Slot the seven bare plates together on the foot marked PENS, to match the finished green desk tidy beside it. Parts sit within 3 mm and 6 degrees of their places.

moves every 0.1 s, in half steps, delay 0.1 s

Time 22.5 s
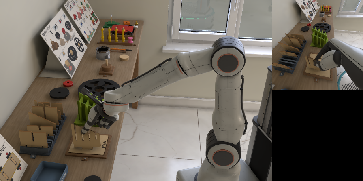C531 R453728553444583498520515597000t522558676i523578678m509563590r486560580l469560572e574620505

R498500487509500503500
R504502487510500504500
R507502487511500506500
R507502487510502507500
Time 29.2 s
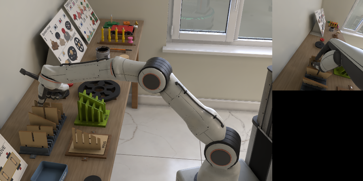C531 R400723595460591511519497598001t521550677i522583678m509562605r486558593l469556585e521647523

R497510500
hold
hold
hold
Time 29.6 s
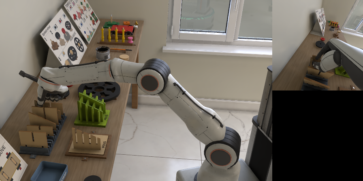C531 R399725595460591511519497598001t521550677i522583678m509562605r486558593l469556585e519648524

R501498499t500501500i500498500
Rt500505500i500495500
hold
Rt500505500i501494500
Rt500502499i500496499
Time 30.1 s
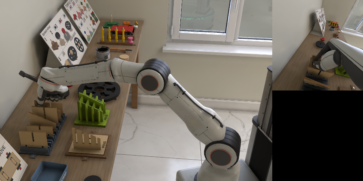C531 R399725595460591511519497598000t521554677i523579679m509562605r486558593l469556585e519648524

Rt502514495i503485494m500500497r500500498l501500498
Rt503527489i505474488m500499495r500500496l501501496
Rt504533486i506469485r500500496
Rm500500495r500500496l501501496
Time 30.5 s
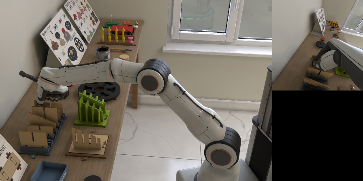C531 R399725595460591511519497598000t522556676i524576678m509562601r486558590l470556582e519648524

R503482500m500500495r500500496l501501497
R503464500r500501496l501501497
R504448499t504531487m500500496r500501496l500501497
R504442499m500500496r500501496l500500497
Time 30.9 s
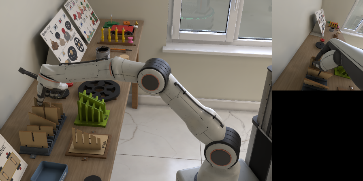C531 R399719595459591511519497598000t521556676i523576678m509562596r486558585l470558577e520647523

R508428497499500501500m500500496r499501496l500501497
R517414494494502503500m500501496r499501496l500501497
R532408487493502504500
R549414481492500503500m500502498r500502498l500501498
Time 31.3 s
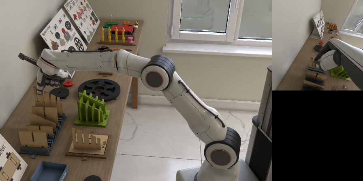C531 R402702594458590509520500598000t521556676i524576678m509563591r486559581l469559573e525642522

R568434474490500504500
R583456466489500506500
R593484462487500504500
R596504462487500504500
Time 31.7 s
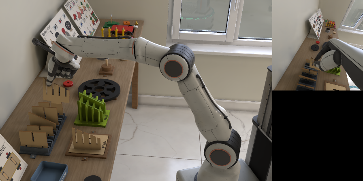C531 R418692587454589502520509598000t521556676i524576678m509564590r486561580l469560572e543629517

R593526465487500504500
R591538463487500504500
R584548465489500503500
R580556469489500503500
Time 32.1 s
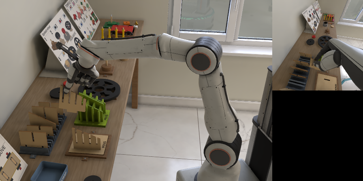C531 R435698580450586495520517597000t521556676i524576678m509564590r486561580l469560572e558623513

R572564472487500502500
R563570475490500502500
R546566481493500502500
R532558487494500500500
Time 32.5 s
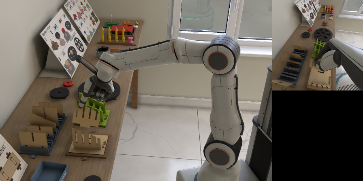C531 R450714573447584489519525595000t521556676i524576678m509564590r486561580l469560572e571620508

R517542494496500499500
R508530497
R504516499
hold
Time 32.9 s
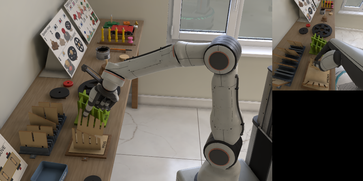C531 R453722572448584487519526595000t521556676i524576678m509564590r486561580l469560572e571620509

hold
hold
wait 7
R500500500
hold
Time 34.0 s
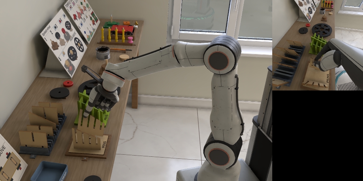C531 R453722572448584487519526595000t521556676i524576678m509564590r486561580l469560572e571620509

R500500500
hold
Rt505531487m500500499
hold
R500500500499502499500
R500504500497502497500
R499506499497502497500
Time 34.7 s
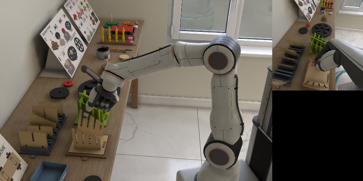C531 R453722573448585487520527594000t521556676i524576678m509564589r486561580l469560572e570620509

R499506499497504497500
R500506500
R501508501
R500506503
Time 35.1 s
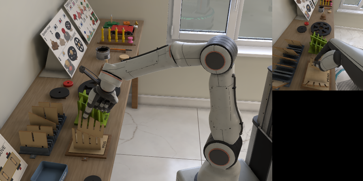C531 R452724573450585486522528593000t521556676i524576678m509564589r486561580l469560572e568621510

R501504504
R503500506
R503500506
R500498503504500499500
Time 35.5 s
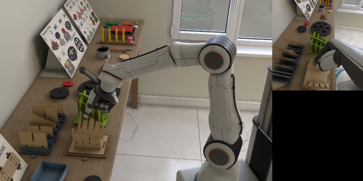C531 R452725574450585486522528593000t521556676i524576678m509564589r486561580l469560572e567621510

R501498499507500498500
R501498493508500500500
R503498489508500500500
R503498486510500498500
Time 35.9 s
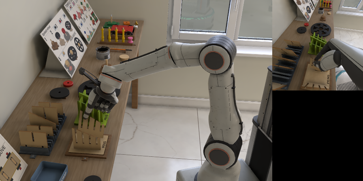C531 R453725574450586490522524594000t522556676i523576678m509564589r486561580l469560572e568621510

R503498486510500498500
R500500486510500498500
R501498487510500498500
R500498486508500497500
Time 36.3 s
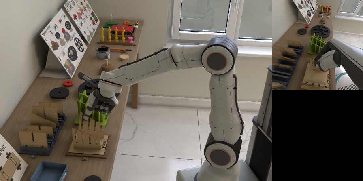C531 R453724571451587496523517596000t522556676i524576678m509564589r486561580l469560572e569620508

R498500487507500496500
R494502489508498494500
R493502490508498494500
R491502489507500493500
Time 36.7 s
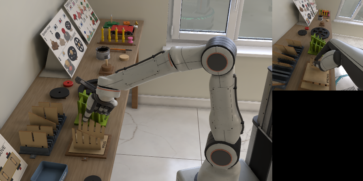C531 R452725569454589501522510597000t522556676i524576678m509564589r486561580l469560572e568620508

R491500489507500493500
R491502489508500494500
R494504489508500494500
R494504489508500494500
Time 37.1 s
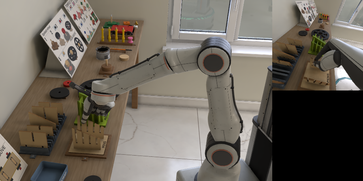C531 R451725567458591507522503597000t521556676i524576678m509564589r486561580l469560572e564621508

R494504492507500496500
R496508496
R499508499
hold
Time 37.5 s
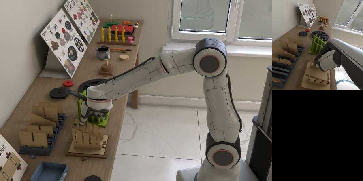C531 R450727565461591511523497597000t521556676i524576678m509564589r486561580l469560572e561622508

Rt506531487
hold
hold
R500498500
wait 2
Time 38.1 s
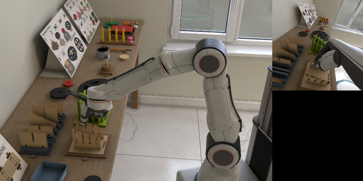C531 R450727565461591511522498597000t521556676i524576678m509564589r486561580l469560572e561622508

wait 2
Rt503516494i502484494
Rt499500500i500499500
Rt500499500i500501500
Rt500499500i500501500
Rt501499500i500502500
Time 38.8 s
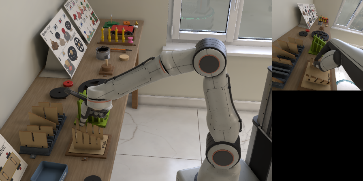C531 R449727565461591511523498597000t521553676i523578678m509564589r486561580l469560572e561622508

Rt501498500i500502500
Rt501498499i500503499
hold
Rt500499500m500498506r500500504l501497503
Rt500499501i499502501m500499506r500498505l500498504
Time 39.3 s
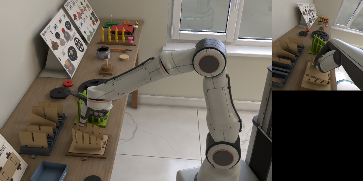C531 R449727565461591511523498597000t522551675i523581677m509564589r486561580l469560572e561622508

R503492500t500499501m500499511r500497510l501497508
R503476500m500500506l500499505
R490458499500500503500m500501505r500500505
R470444496502498507500m500500503r500500503l501500502
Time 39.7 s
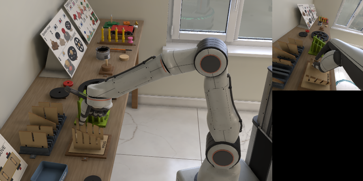C531 R449723566461591511523498597001t521550676i522583678m509562600r486558590l469556580e562622507

R445452494502498510500r500500503l501500502
R418476493502498513500m499500503l501500502
R402504491502498513500m499500503r500499502l500500503
R397524491503498514500
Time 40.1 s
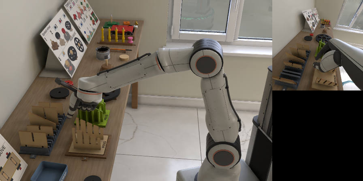C531 R435716564454588511521499598001t521550676i522583678m509563603r486558593l470556582e558622508

R404536493503498514500
R417544497502498513500
R436542499503498511500
R458538501503498508500
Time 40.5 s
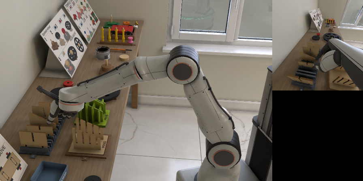C531 R415724563447584512521499598001t521550676i522583678m508562605r486557594l469556584e541629509

R479524502
R493510502
R503500500500500503500
R504498499
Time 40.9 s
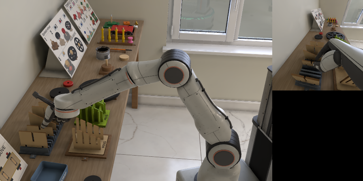C531 R410728563444582513520498598001t521550676i522583678m508562605r486557594l469556584e535633510

hold
hold
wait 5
R497508503
R493516504501500501500
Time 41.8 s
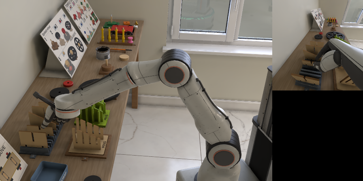C531 R410728563444582513520498598001t521550677i522583678m508562605r486557594l469556584e535633510

R490520504
R490516502
R490514502
R490512502
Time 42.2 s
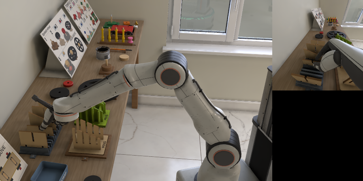C531 R408733564444582513520498598001t521550676i522583678m508562605r486557594l469556584e531636510

R493506502
R500502500
hold
hold
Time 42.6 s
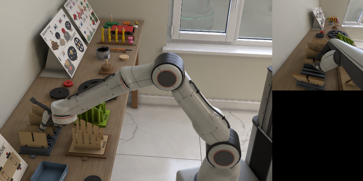C531 R406734565444582513520498598001t521550676i522583678m508562605r486557594l469556584e530636510

Rt500502500i500497500
Rt500505500i501495500
Ri501495500
Rt500504500i501494500
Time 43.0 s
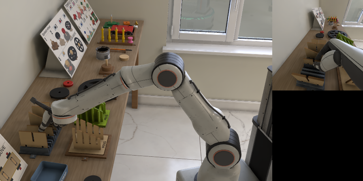C531 R406734564444582513520498598000t522552677i523580678m508562605r486557594l469556584e530636510

Rt500504498i500494498
Rt502517494i503483493m501499497r500501497l501500497
Rt503529488i505473487m501500495r500500496
Rt504532486i506470485r500500496l501501496
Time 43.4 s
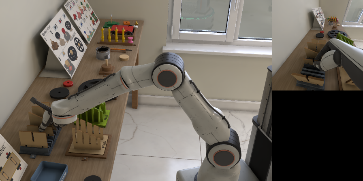C531 R406734564444582513520498598000t522555676i524576678m509562603r486557592l470556583e530636510

R503494500i505469486m500500495r500500496l501501496
R503478500t503531487m500500496r500500496
R503460500m500500496r500500496l500501497
R504446501501494499500i506469485m500500496r500501496l500501497
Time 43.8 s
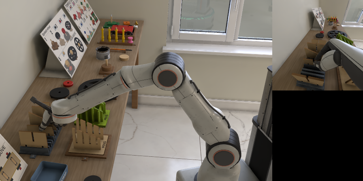C531 R406732564444582513520498598000t521556676i523576678m509562597r486557587l470557578e532635510

R507442501500486497500m500500496r499501496l500501497
R517438503500476494500t504531487m500500496r499501496l500501497
R527436501500468492500m500500496r499501497l500501497
R537440502500464492500
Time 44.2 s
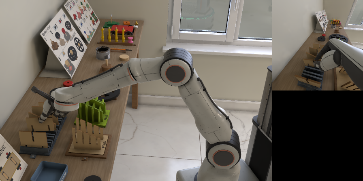C531 R408721564445583508510497599000t521556676i523576678m509562593r486558583l470559575e538631511

R544444501500462492500m500501497r500502498
R550452501500462492500
R551458499500462492500
R551466499501464493500r500502499
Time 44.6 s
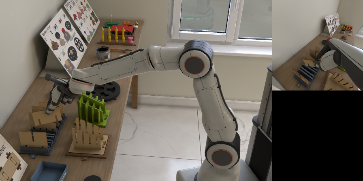C531 R418709564451587492479497598000t521556676i523576678m509564589r486560580l469559573e557623511

R551470499503466494500
R551474499501468496500
R548478499500470497500
R545484499500472497500
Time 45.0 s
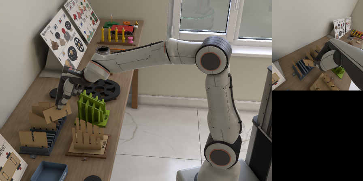C531 R428704563457589483458497591000t521556676i523576678m509564589r486561580l469559573e566621510

R544486498501472499500
R544490498500472500500
R542490499497474500500
R544494498497472500500
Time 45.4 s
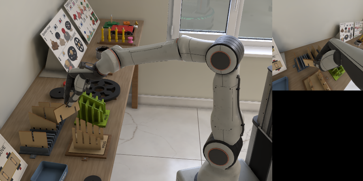C531 R437701562462589475440497580000t521556676i523576678m509564589r486561580l469559573e573620508

R545494497497470500500
R549498498496468501500
R552502498494464503500
R554506496493462504500
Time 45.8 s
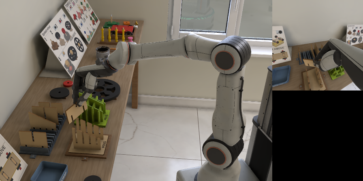C531 R449700561468588465423497563000t521556676i523576678m509564589r486561580l469559573e577619507

R552512498492462503500
R549520498490462502500
R547530498489462503500
R541538498489462503500
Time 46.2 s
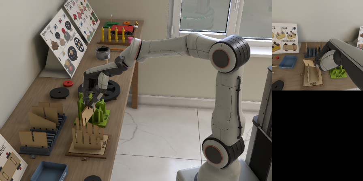C531 R458702561475585454410497543000t521556676i523576678m509564589r486561580l469559573e576620510

R530544498492468500500
R521546498493476499500
R511540497
R506530497
